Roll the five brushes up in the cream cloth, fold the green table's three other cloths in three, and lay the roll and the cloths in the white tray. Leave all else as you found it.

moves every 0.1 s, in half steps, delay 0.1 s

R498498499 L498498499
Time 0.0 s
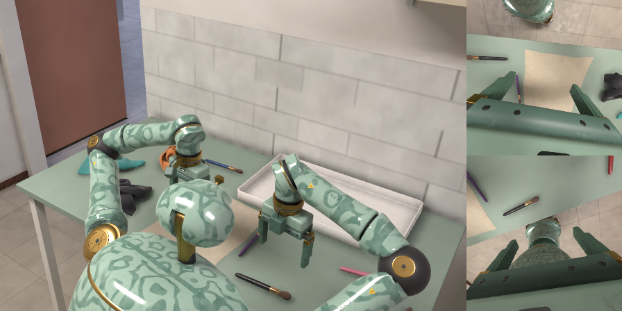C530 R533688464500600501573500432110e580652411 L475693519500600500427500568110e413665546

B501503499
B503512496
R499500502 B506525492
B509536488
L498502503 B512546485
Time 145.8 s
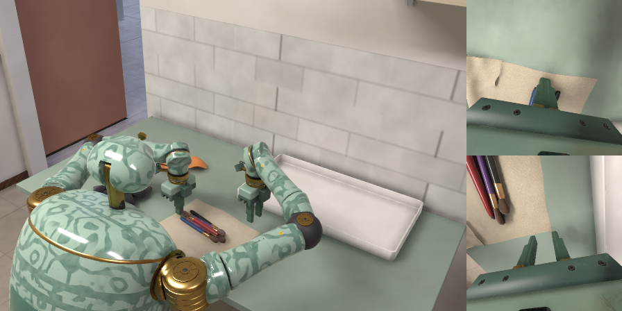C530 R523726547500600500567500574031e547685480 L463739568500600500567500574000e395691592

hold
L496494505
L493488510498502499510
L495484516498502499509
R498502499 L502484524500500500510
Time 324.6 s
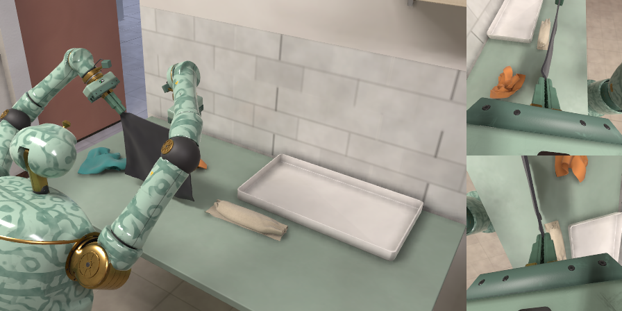C530 R471670573503598519557483580003e472640493 L416667611565570469443517420003e328675605

hold
L498498499
hold
hold
hold
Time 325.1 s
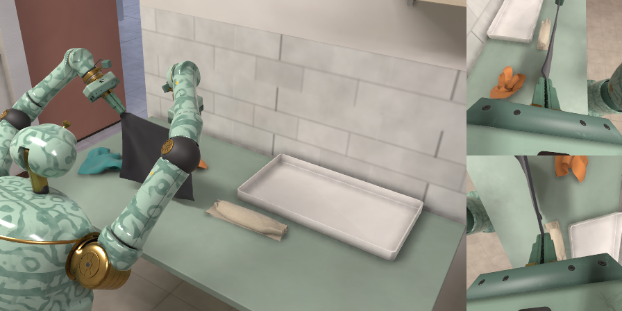C530 R471670573503598519557483580003e472640493 L416667611565570469443517420003e328675605

hold
hold
hold
hold
hold
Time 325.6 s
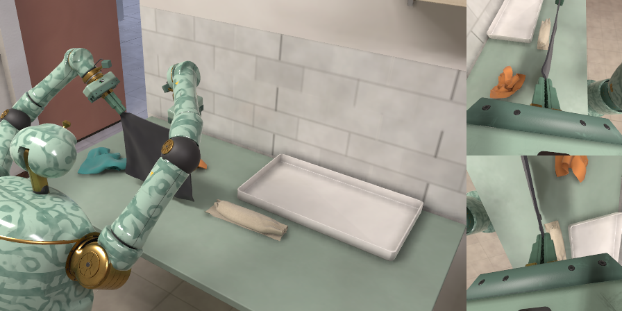C530 R471670573503598519557483580003e472640493 L416667611565570469443517420003e328675605

hold
hold
hold
hold
hold
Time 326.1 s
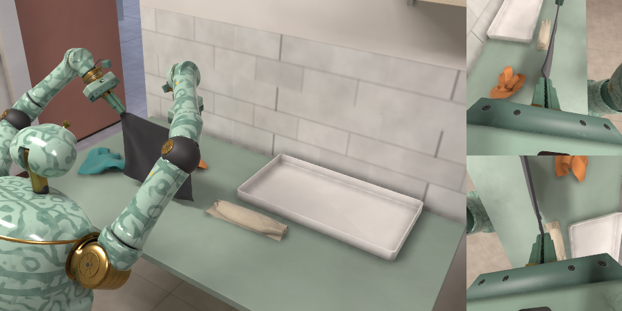C530 R471670573503598519557483580003e472640493 L416667611565570469443517420003e328675605

hold
hold
hold
hold
hold
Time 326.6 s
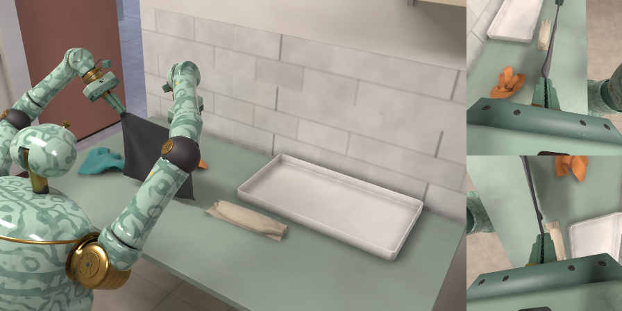C530 R471670573503598519557483580003e472640493 L416667611565570469443517420003e328675605

hold
hold
hold
hold
hold
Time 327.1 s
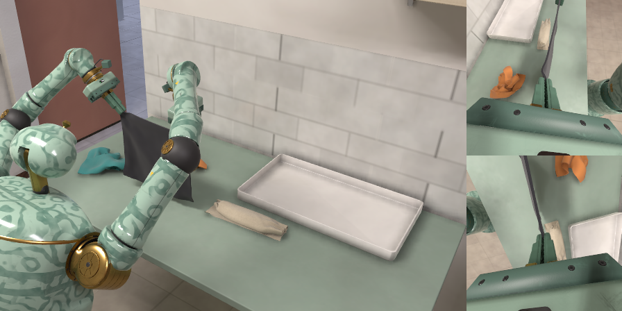C530 R471670573503598519557483580003e472640493 L416667611565570469443517420003e328675605

hold
hold
R509502512502502497500 L509502512504502498500
R519508524504502491500 L518508526506502495500
R528520536506502489500 L527522538508500493500
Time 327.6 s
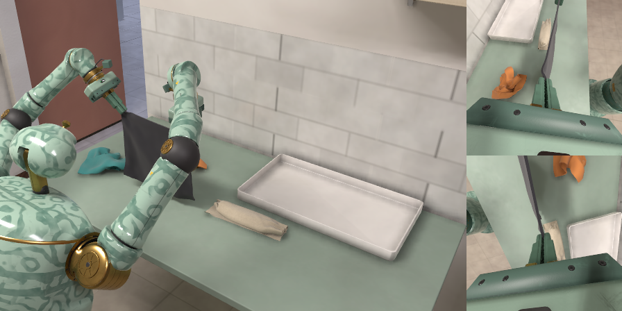C530 R472671574504598520557481580003e472640494 L417668613565569470443519420003e329675605

R528532539507502490500 L526534542509500494500
R521546526505500494500 L518548529
R508554509501500496500 L508554509
R492550487497500500500 L491552488499498502500
R477544470495500504500 L477544470495500504500
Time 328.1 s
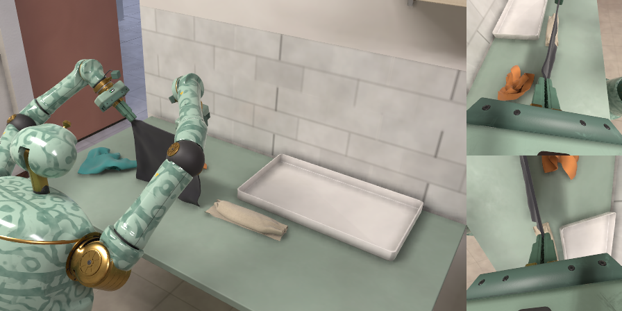C530 R476684580510597522556476579003e476646497 L422681619567569473444524421003e329682607

R470538457495500504500 L468540459495500504500
R467536450495500504500 L466536452495500504500
R466536452 L466536452495502504500
R466538452498500503500 L466540452
R468538453495500504500 L465540454498502503500
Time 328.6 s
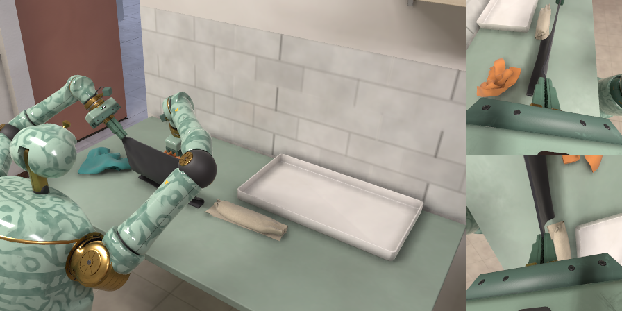C530 R469694570508598519557480580003e482647490 L414691609566569470443519420003e319690607

R468540453 L466540452
R468540453 L468540453
R468540453 L468540453499500502500
R468540453e514508478 L466540455
R466540455e512506481 L466542455
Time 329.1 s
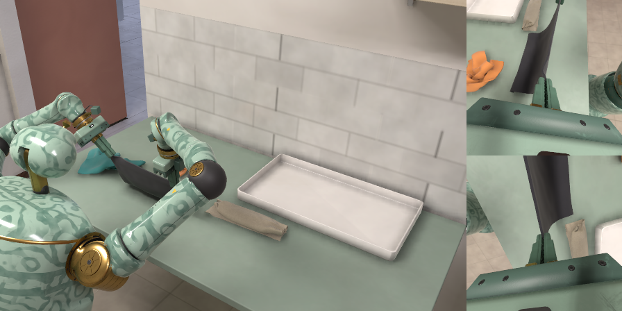C530 R460705558507598518557482580003e488650483 L406703596565570470443518420003e307697605

R468540456e510506483 L468540456
R469540454e511510486 L468540456
R468540453 L466540455
R469536454 L466538455
R468536453 L466536452
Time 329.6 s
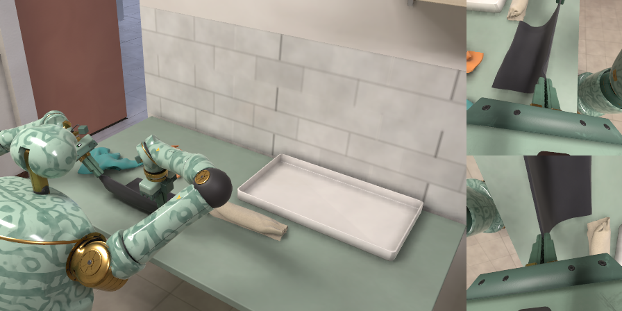C530 R452717546506598518557482580003e491652478 L397714584565570469443518420003e294702599

R468534453 L468534453
R475528464 L474528465
R482518474 L481518476
R490508487 L490508487
L496502495
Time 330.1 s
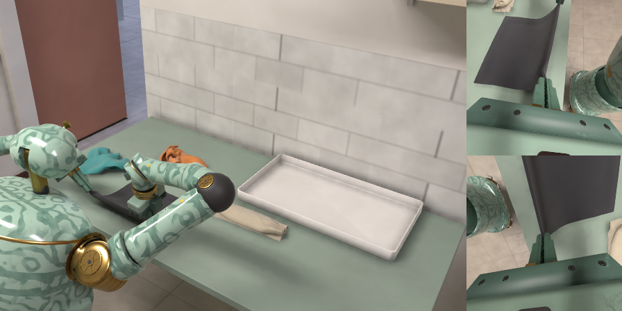C530 R445724536506598517557482580003e493655477 L390722575565570469443518420003e284702593

hold
hold
hold
R505496506495502504500 L505498506496500502500
R511496516490502507500 L511496516491500506500
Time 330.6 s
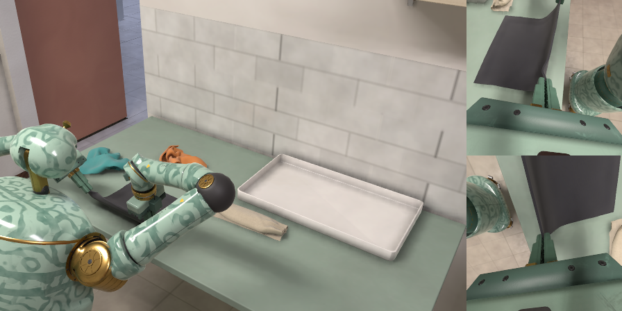C530 R445724536506598517557483580003e493655477 L390722575565570469443517420003e284702593

R519496524486500512500 L518496523488502509500
R523496530483500512500 L521498528486500512500
R523498530480500513500 L524500531486500512500
R521500528479500514500 L522502531486500512500
R520504527479500514500 L520506530486500512500
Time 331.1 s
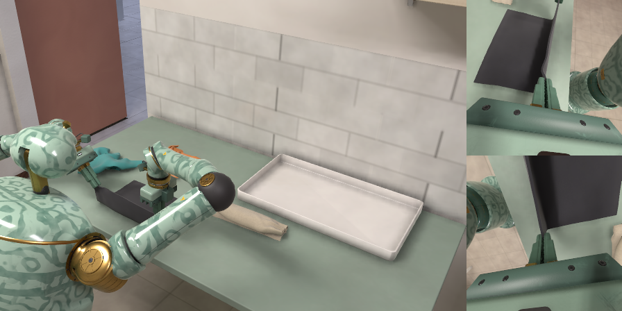C530 R450723544494600501558503581003e493658482 L396722582558571459441501419003e293704599

R518508526479500514500 L520508527489498512500
R516512525478500516500 L518512526489498512500
R516514522481500516500 L515514524490500510500
R516516519481500516500 L516518522493500510500
R516520519479500514500 L514522521494500511500
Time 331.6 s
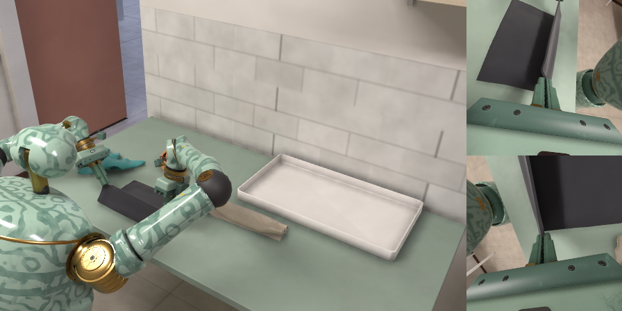C530 R455727550480596481556527578003e491662492 L401725590550571452442486420003e304706603

R514524518479500514500 L514526521494500511500
R512526517479500514500 L513528520492500511500
R511528516479500514500 L512530517492502511500
R511530516479500514500 L511532516494502511500
R509526512484500511500 L508526513496500509500
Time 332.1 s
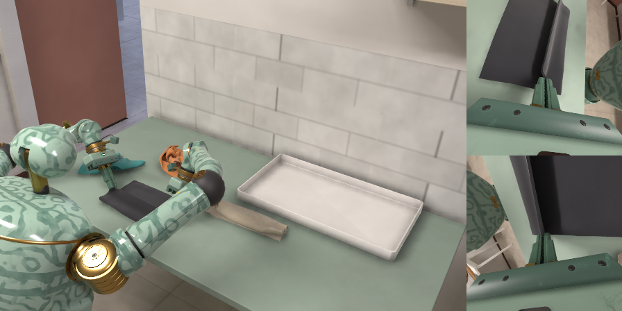C530 R459734556466586462550550570003e487670504 L405733595542573446443474422003e312708605

R505518506490500507500 L506518509497500508500
R500508500 L502508504
hold
hold
hold
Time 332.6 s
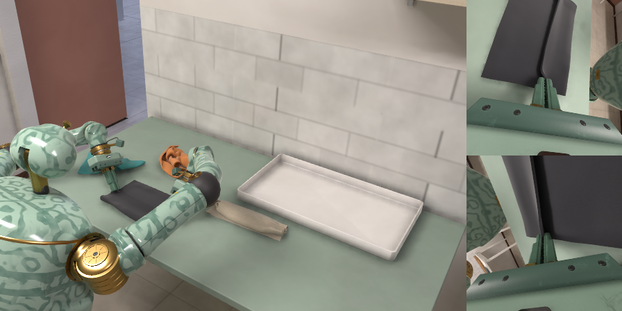C530 R460737557463582457548557567003e484675510 L406736597539573444444470422003e316709606

R500496500497500500510 L498500499500500500510
R502494501 L497498500500500500509
L497498500
R500496500500498500497 L498496499
hold
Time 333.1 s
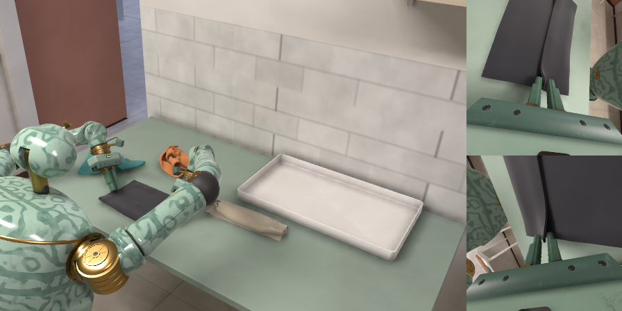C530 R460737557462581456548558566013e484675511 L406736597539573444444470422012e316709606

R500496500501500498503 L499496502503500500503
R505490504504502498500 L497488508504500501500
R513480510506500495500 L493480512508500503500
R516474515508500493500 L491474518509502504500
R516474515509500494500 L489470522509502504500
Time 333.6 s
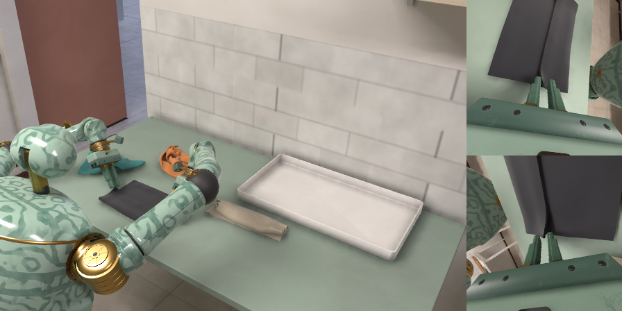C530 R462734559465584458549554568014e483673510 L405733599538576447445473421015e316706606

R511482508508500496500 L493480512505502504500
R505492504504500498503
hold
hold
hold
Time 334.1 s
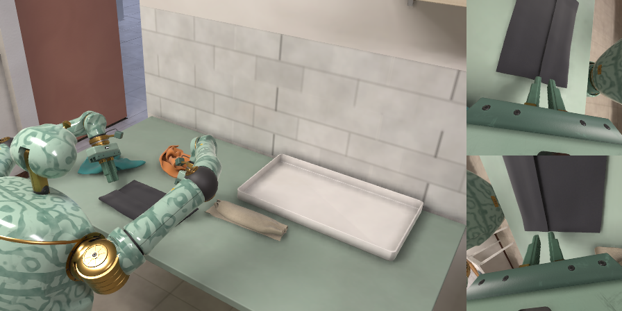C530 R464731561467586462550550570017e483671510 L404730602536578449444474421015e317703607

hold
R500496503502500497500 L502496504506502502503
R504494508506498492505 L507494510512504507508
R507492510512498487500 L513492512519504512500
R509492514515498484505 L516492515524506515504
R511494516515498484500 L518492516525506516500
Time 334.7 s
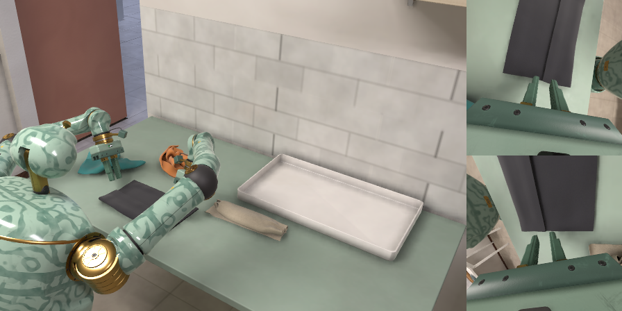C530 R465729563475591468553540574027e482668509 L407729605527587458443480420027e323698608

R511496518516498485503 L520496517525504516503
R514498518519500484500 L521498518526504515500
R514498518519500484500 L521500518526504515500
R514502521519500484500e503488490 L521502518526502515500
R515506524519500484500 L521506518526502515500
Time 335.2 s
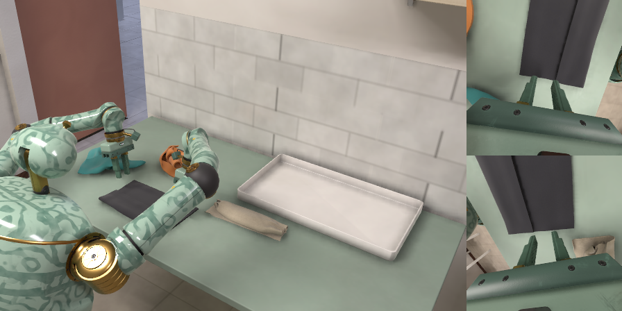C530 R469729568488598482557522579030e483666506 L412729609514596477442489419030e332691608

R516508522518500486500 L523510520526502515500
R516510522520500487500 L524512518526502515503
R514510518516500489500 L518510513519500512500
R509506512510500493500 L511506508514500508500
R502502507507500498500 L506502505
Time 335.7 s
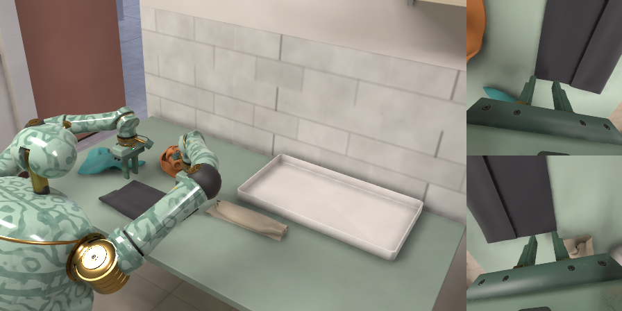C530 R473732574499600498558502581030e485665504 L417732614501600498442499418033e344685606

hold
hold
hold
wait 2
R499514502500500497500 L500514497
R499530504 L498528496
